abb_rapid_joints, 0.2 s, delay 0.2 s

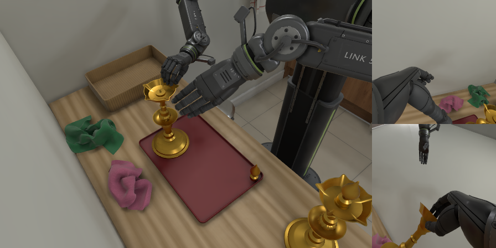R joints 54 73 -94 131 -58 -45 115, 480 -178 1123, 76 27 -59, 51 31 80, 17, tips 13 24 104, 17 55 105, 3 53 105, -10 52 102, -23 52 92. L joints 107 49 -92 106 80 -49 84, 572 81 1320, 6 -64 -77, -100 -9 0, 81, tips 13 10 103, 18 -89 104, 3 -90 105, -11 -90 102, -24 -88 86. Torso joints 881. Base. Camera 815 431 1696, -34 -57 -75, -80 59 -8
T_ROB_R: MoveAbsJ [54.2,73.5,-93.9,130.7,-57.8,-44.8,115.2], vmax, fine, tool0;
T_ROB_R: g_MoveTo 17.2;
T_ROB_R: Set_thumb [12.8,24.3,104.1];
T_ROB_R: Set_index [17.2,55.4,105.0];
T_ROB_R: Set_middle [3.1,52.8,104.9];
T_ROB_R: Set_ring [-10.1,51.8,102.3];
T_ROB_R: Set_little [-23.3,52.0,91.7];
T_ROB_L: MoveAbsJ [106.6,49.2,-91.7,106.2,79.9,-49.5,84.3], vmax, fine, tool0;
T_ROB_L: g_MoveTo 80.6;
T_ROB_L: Set_thumb [12.7,10.4,103.3];
T_ROB_L: Set_index [17.7,-89.0,104.3];
T_ROB_L: Set_middle [3.3,-89.5,105.3];
T_ROB_L: Set_ring [-10.5,-90.1,102.1];
T_ROB_L: Set_little [-23.6,-87.9,85.7];
Set_torso [881.4];
Set_base [0.0,0.0,0.0];

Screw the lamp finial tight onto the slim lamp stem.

T_ROB_R: MoveAbsJ [54.2,73.8,-93.9,131.3,-57.6,-44.9,114.9], vmax, fine, tool0;
T_ROB_R: g_MoveTo 18.5;
T_ROB_R: Set_thumb [12.4,23.7,104.1];
T_ROB_R: Set_index [17.8,55.4,105.4];
T_ROB_R: Set_middle [3.2,55.1,104.9];
T_ROB_R: Set_ring [-10.4,54.7,102.3];
T_ROB_R: Set_little [-23.2,56.9,91.7];
T_ROB_L: Set_thumb [12.6,10.3,103.3];
Set_base [-0.1,0.0,0.0];
